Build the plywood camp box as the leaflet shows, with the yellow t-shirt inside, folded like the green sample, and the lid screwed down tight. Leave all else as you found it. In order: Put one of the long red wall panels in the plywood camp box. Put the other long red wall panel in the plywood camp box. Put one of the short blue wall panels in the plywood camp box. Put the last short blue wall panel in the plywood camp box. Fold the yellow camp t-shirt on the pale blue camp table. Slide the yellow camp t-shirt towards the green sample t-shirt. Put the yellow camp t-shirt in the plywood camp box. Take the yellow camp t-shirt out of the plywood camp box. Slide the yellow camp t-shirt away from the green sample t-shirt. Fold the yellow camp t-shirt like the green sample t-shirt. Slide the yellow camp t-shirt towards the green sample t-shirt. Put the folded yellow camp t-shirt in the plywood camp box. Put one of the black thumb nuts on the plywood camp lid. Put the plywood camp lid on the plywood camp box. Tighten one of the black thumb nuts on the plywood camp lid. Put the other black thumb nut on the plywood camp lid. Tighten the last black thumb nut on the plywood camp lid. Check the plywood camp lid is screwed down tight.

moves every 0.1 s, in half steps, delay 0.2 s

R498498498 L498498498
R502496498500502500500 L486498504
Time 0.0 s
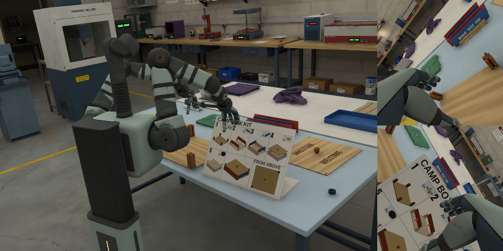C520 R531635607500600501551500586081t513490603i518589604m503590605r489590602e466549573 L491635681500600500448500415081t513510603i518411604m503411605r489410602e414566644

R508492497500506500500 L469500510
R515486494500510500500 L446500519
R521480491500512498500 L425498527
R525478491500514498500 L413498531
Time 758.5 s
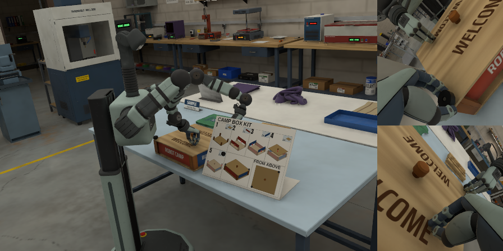C520 R489677665500600500586500551000t509535601i519539604m504542605r491535551e482579612 L542676682501600500587499549021t514480604i519445605m506447605r491464547e500599709

L496498500500586502500
L496498500500554500500
hold
hold
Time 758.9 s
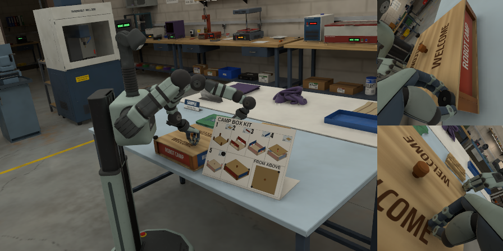C520 R489677665500600500586500551000t509535601i519539604m504543605r491535551e482579612 L542676682500600500599500483021t514479604i519445605m506447605r491464547e501603694

hold
hold
hold
L496496500
hold
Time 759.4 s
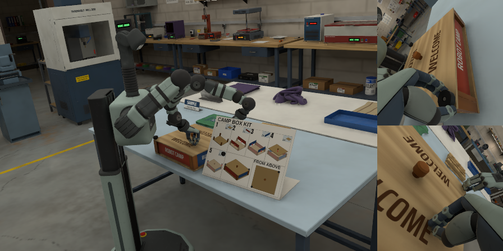C520 R489677665500600500586500551000t509535601i519539604m504542605r491535551e482579612 L542676682500600500597500476021t513480604i519445605m506447605r491464547e500603693

hold
Lt500487497i500506498m499506498
Lt501500500i500500501m500501500
Lt500501500i500499500m500499500
hold
Lt500500499i500499499m500499499
Li500499500m500499500
Lt500504500i500495500m500495500
Lt499507500i500492500m500490500r500501504
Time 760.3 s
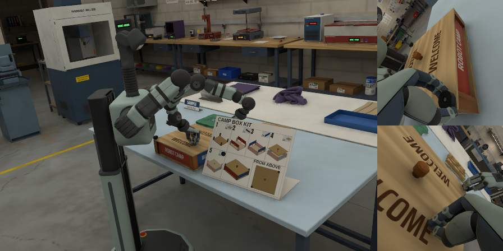C520 R489677665500600500586500551000t509535601i519539604m504543605r491535551e482579612 L542676682500600500597500476026t513483604i520443605m505445605r491464547e500602693

Lt499509500i500490500m500488500r500502506
Lt499505500i500492500r501502507
hold
Lr500500503
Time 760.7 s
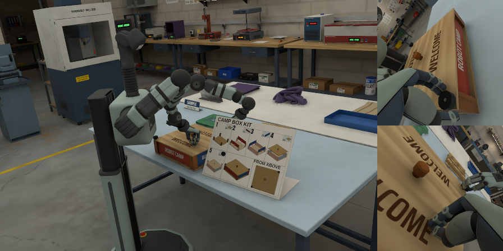C520 R489677665500600500586500551000t509535601i519539604m504543605r491535551e482579612 L542676682500600500597500476043t513490604i520435605m505434605r491466551e500602693

hold
hold
L498494500
L498486500
L498482500500492500500
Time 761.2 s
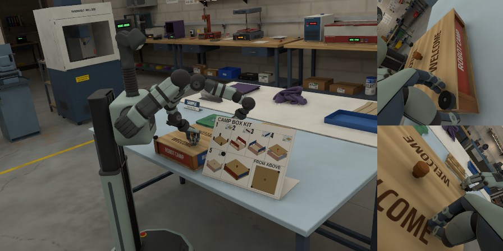C520 R489677665500600500586500551000t509535601i519539604m504543605r491535551e482579612 L542676682500600500597500476046t512491604i520432605m505432605r491466555e500602693

L498484502500478500500t500499500
L500490504500452500500
L500496502500422500500
L498500500500402500500
